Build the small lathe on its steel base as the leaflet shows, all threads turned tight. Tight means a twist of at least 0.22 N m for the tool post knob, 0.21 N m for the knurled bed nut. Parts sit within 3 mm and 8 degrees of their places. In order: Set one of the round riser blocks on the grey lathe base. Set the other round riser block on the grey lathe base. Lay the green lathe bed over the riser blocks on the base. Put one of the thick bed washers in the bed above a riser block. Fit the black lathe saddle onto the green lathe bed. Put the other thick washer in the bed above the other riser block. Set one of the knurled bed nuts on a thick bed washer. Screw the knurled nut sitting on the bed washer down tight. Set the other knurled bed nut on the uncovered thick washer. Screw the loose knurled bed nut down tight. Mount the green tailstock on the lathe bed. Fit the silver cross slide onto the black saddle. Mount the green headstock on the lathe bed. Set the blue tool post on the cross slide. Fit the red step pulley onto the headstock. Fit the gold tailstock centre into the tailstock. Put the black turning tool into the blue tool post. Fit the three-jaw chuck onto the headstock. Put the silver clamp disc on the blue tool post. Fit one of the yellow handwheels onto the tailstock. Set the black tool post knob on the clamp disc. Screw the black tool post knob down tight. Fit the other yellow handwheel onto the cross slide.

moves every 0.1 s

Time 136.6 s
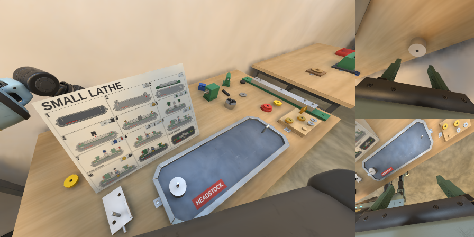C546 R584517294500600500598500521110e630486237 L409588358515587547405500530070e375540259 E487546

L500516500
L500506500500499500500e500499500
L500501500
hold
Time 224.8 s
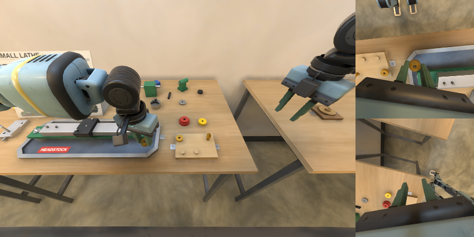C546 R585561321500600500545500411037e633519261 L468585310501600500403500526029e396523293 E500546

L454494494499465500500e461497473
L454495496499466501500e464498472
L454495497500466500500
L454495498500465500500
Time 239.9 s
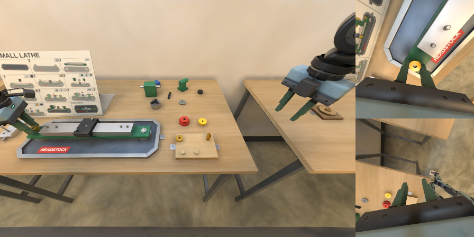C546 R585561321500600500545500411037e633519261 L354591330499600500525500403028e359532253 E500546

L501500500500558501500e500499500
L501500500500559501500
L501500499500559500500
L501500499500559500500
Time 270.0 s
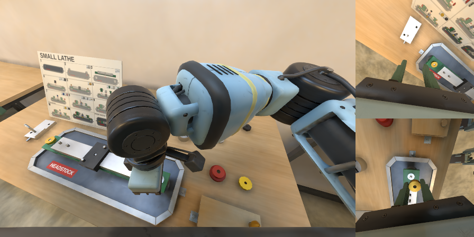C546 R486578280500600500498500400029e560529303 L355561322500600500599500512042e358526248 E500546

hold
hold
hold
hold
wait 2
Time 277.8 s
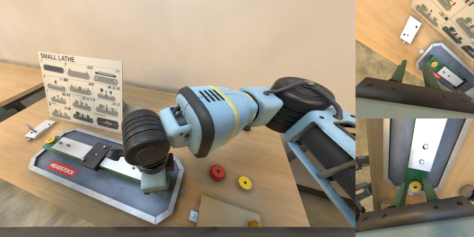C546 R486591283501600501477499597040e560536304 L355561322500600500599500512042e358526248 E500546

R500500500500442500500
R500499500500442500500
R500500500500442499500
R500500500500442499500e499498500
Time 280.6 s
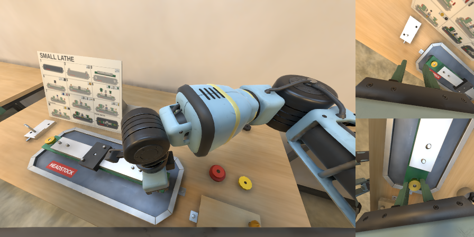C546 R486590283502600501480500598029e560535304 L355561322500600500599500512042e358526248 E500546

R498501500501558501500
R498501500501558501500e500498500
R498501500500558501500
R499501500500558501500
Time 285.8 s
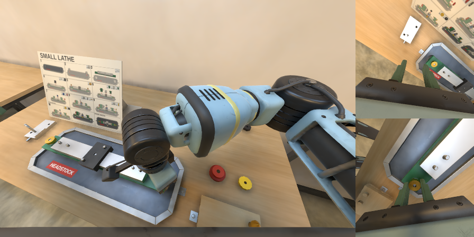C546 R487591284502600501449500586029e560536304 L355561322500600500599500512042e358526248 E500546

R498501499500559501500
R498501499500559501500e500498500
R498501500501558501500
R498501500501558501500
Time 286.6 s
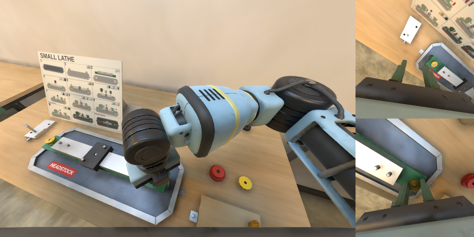C546 R486591283501600500592499538029e560535304 L355561322500600500599500512042e358526248 E500546

R499501500501558501500
R499501500500559501500
R499501500500558501500
R499501500500543501500
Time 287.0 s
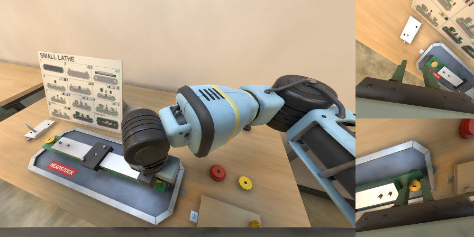C546 R486591283501600500589499455029e560535304 L355561322500600500599500512042e358526248 E500546

R500501500500520501500
hold
hold
R500500500500476500512e500497500
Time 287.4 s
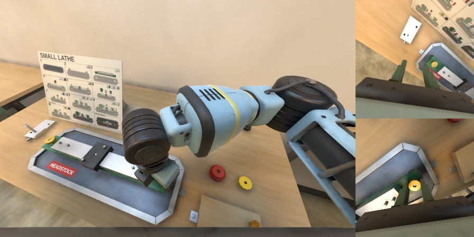C546 R486591283501600500580499440029e561536304 L355561322500600500599500512042e358526248 E500546

R500500500500452500500
R500500500500443500500
R500500500500443500500e501500500
R500500501500443500500
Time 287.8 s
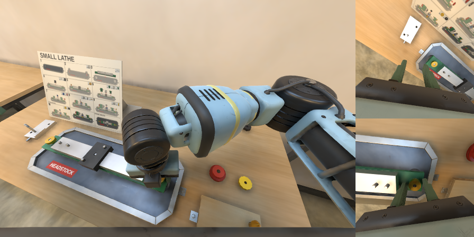C546 R486591283501600500599499512041e560535304 L355561322500600500599500512042e358526248 E500546

R499500501500442500500
R499501500500442500500e500500500
R500500500500442500500
R500500500500442499500
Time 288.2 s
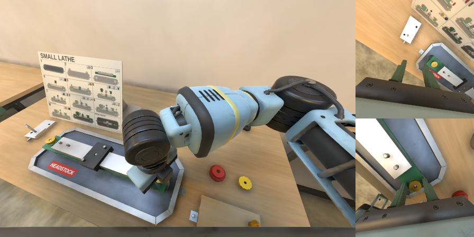C546 R486591283501600501557499582041e561536304 L355561322500600500599500512042e358526248 E500546

R500500500500442499500
R500500500500442500500e500498500
R500500500500442500500
R500500500500442500500
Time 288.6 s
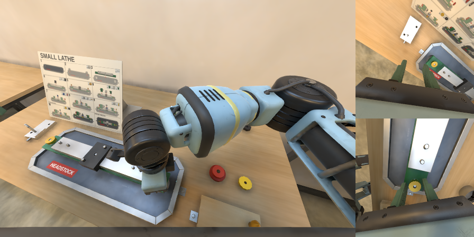C546 R486591283501600501475499597041e560536304 L355561322500600500599500512042e358526248 E500546

R500500500500442499500
R500500500500442499500e499499500
R500500500500442500500
R500500500500442500500
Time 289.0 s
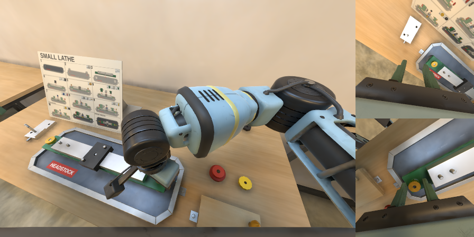C546 R486591283501600501411500545041e560536304 L355561322500600500599500512042e358526248 E500546

R500500500500442500500e500499500
R500500500500442499500
R500500500500442499500
R500500499500442500500e501500500
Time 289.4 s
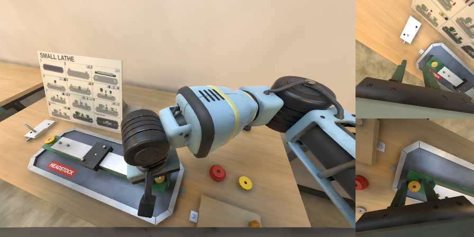C546 R486591283501600501407501463041e560536304 L355561322500600500599500512042e358526248 E500546

R500500500500442500500
R500500500500442500500
R500500500500443500500e501499500
R500500500500445499460
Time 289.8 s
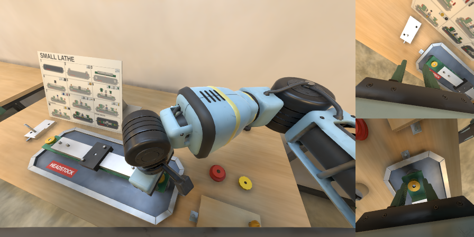C546 R486591283500600501458501409041e561536304 L355561322500600500599500512042e358526248 E500546

R500500500500480499500
R500500500500526500500
R500500499500551501500
R500500499500557501500
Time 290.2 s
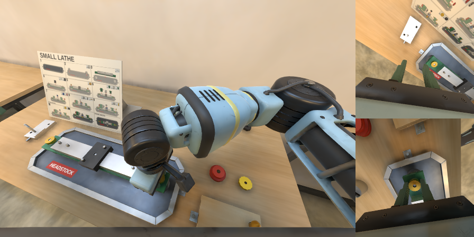C546 R486591283501600501453502412029e560536304 L355561322500600500599500512042e358526248 E500546

R500500499500558501500e501498500
R500500499499559501500
R500500498499558501500
R499500498500558501500
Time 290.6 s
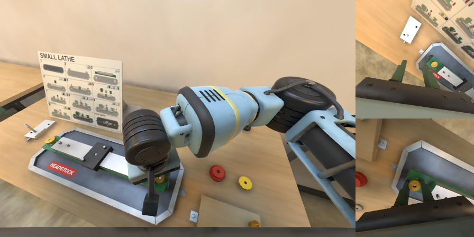C546 R486591284501600501403501477029e561536304 L355561322500600500599500512042e358526248 E500546

R499500498500558501500e499498500
R499500498500558501500
R499500499500558501500
R499500499500558501500
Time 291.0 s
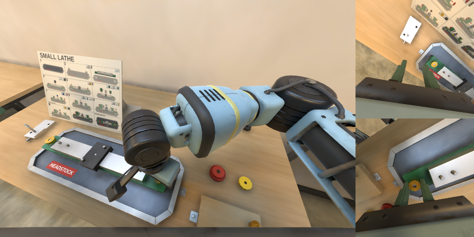C546 R486591284501600502413500549029e560536304 L355561322500600500599500512042e358526248 E500546

R499500499500558501500
R498500499500558501500e500498500
R498500499500558501500
R498500499500558501500
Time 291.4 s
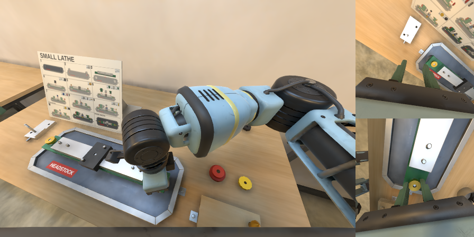C546 R487591283502600501490500600029e560536304 L355561322500600500599500512042e358526248 E500546

R498500500501558501500
R498500500501558501500
R498500500501558501500e501498500
R499500500501558501500
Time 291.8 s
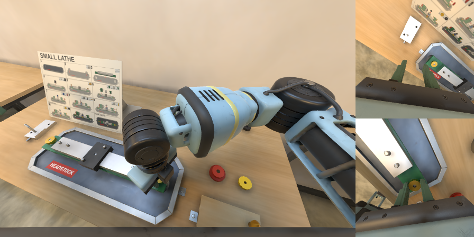C546 R486591283501600500560499580029e560536304 L355561322500600500599500512042e358526248 E500546

R499500500501558501500
R499500500501558501500
R499500500500558501500e500498500
R499500500500558501500
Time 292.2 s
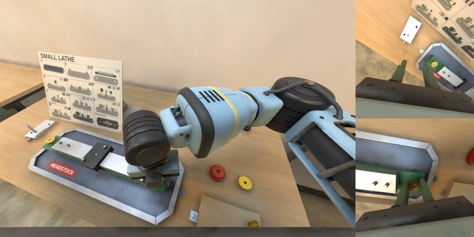C546 R486591283501600501600499497029e560536304 L355561322500600500599500512042e358526248 E500546

R499500500500558501500
R499500500500544501500
R500500500501521501500
hold
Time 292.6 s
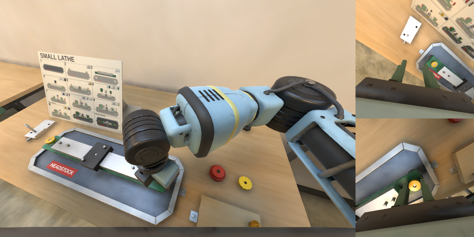C546 R486591283501600500580499440029e560536304 L355561322500600500599500512042e358526248 E500546

R500500500
R500500500500500500512
R500500500500485500500
R500500500500462500500
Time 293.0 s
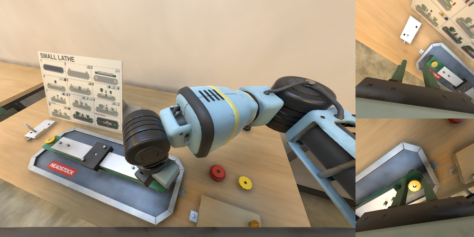C546 R486591283501600500585499447041e560536304 L355561322500600500599500512042e358526248 E500546

R500500500500447500500e500498500
R500500500500443500500
R500500501500443500500
R500500500500442500500
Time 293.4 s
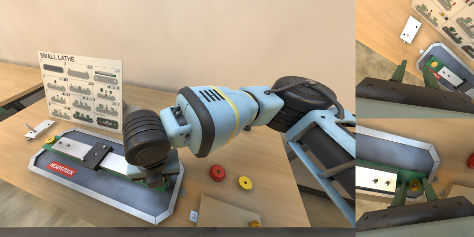C546 R486591283501600501597499524041e561536304 L355561322500600500599500512042e358526248 E500546

R500500500500441500500e500498500
R500500500500442499500
R500500500500443499500
R499500500500442500500
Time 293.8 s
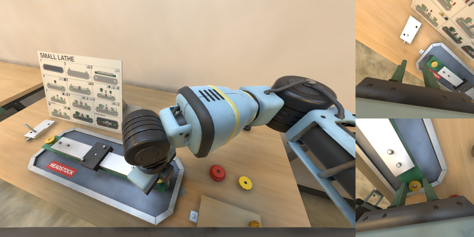C546 R486591283501600501546499589041e560536304 L355561322500600500599500512042e358526248 E500546

R500500500500442500500e501499500
R500500500500442499500
R500500500500442499500
R499500500500442500500e500499500
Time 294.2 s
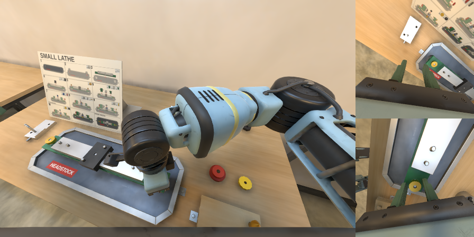C546 R486591283501600501463500593041e560536304 L355561322500600500599500512042e358526248 E500546

R500500500500442500500
R500500500500442500500
R500500500500442500500
R500500500500442499500e500498500
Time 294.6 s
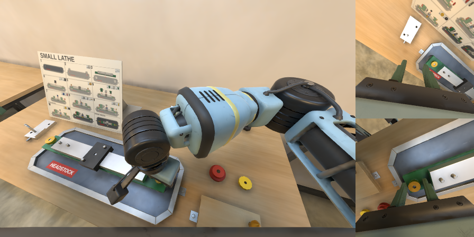C546 R486591283500600501406500533041e560537304 L355561322500600500599500512042e358526248 E500546

R500500500500442499500
R500500500500442500500
R500500500500442500500e501500500
R501500500500442500500
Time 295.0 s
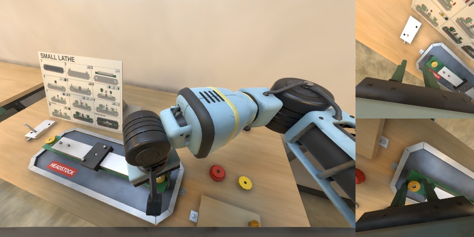C546 R486592283501600501413501451041e560536304 L355561322500600500599500512042e358526248 E500546

R500500499500442500500
R500500500500442500500e500499500
R500500500500442499500
R500500500500464499460
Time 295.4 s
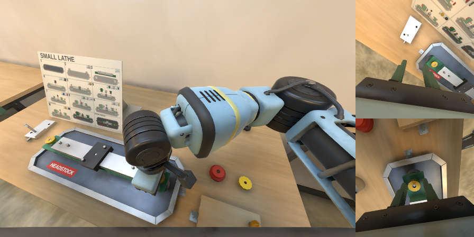C546 R486591283501600501480501402041e560536304 L355561322500600500599500512042e358526248 E500546

R500500500500508500500
R500500500500543501500
R500500499500557501500e500499500
R500500499500558501500
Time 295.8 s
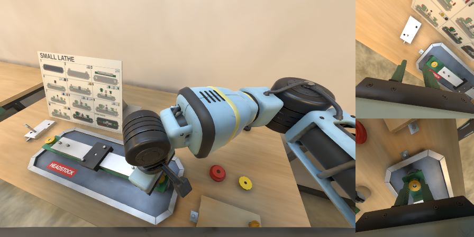C546 R486591283501600501443501418029e560536304 L355561322500600500599500512042e358526248 E500546

R500500499500559500500
R500500499500559501500
R499500498500559501500e500499500
R499500498500558501500
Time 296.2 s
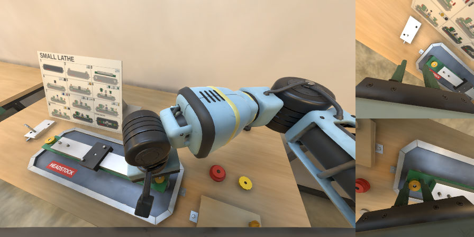C546 R486591284501600502401501490029e560536304 L355561322500600500599500512042e358526248 E500546

R499500498500558501500
R499500498500558501500
R499500498500558501500e500499500
R499500499500558501500
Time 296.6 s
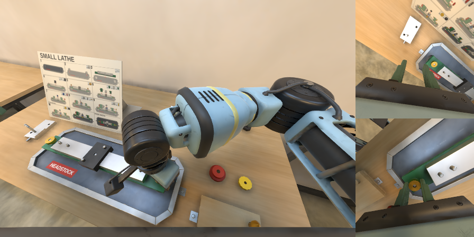C546 R487591284502600501427501568028e560536304 L355561322500600500599500512042e358526248 E500546

R498500499500558502500
R498500499501559502500
R498500499501559501500e500498500
R498500499501558501500
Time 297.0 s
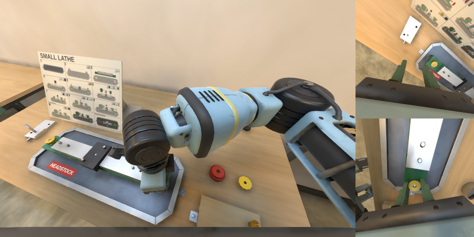C546 R487592283501600500502500600028e560536304 L355561322500600500599500512042e358526248 E500546

R498500500501558501500
R498500500501559501500
R498500500501559501500e499499500
R499500500501559501500
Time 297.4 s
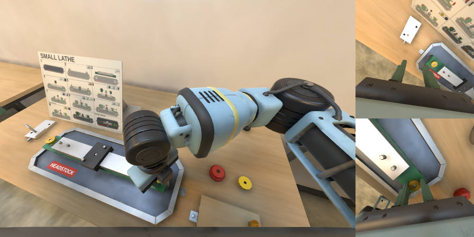C546 R486592283501600500577499564028e560537304 L355561322500600500599500512042e358526248 E500546

R499500500501558501500
R499500500500558501500
R499500500500558501500e500498500
R499500500500558501500
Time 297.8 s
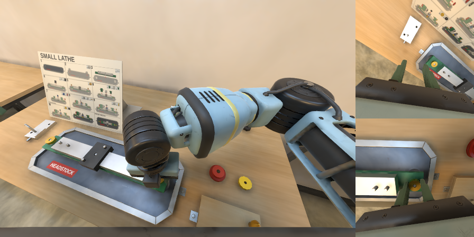C546 R486592283501600500599499484028e560536304 L355561322500600500599500512042e358526248 E500546

R499500500500551501500
R500500500501530501500
hold
R500500500
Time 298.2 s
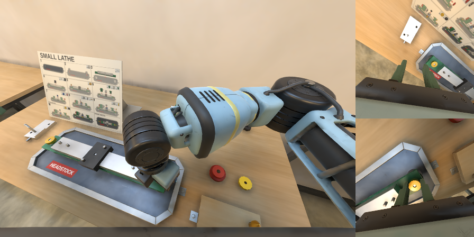C546 R486592283501600501581500441029e561536304 L355561322500600500599500512042e358526248 E500546

R500500500500501500500
hold
R500500500500506500500
R500500500500519500500
R500500500500527500500
